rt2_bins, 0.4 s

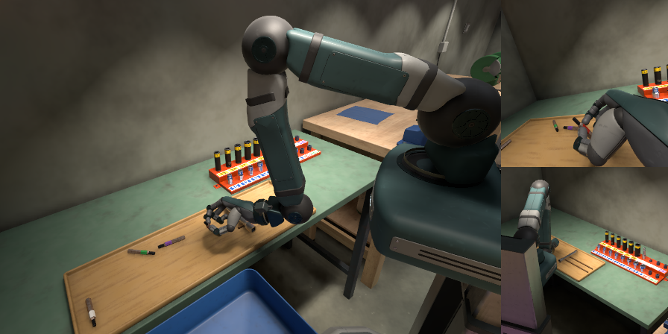R 512 158 80, 52 69 -51, 84 -51 16, 0, tips 17 35 106, 19 56 108, 6 44 64. Base. Camera 147 557 554, 44 -75 -49, -87 -49 -3

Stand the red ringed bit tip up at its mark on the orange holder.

0 130 130 129 153 123 121 255 128 128 128 128 128 128 128 128 128 128 128 128
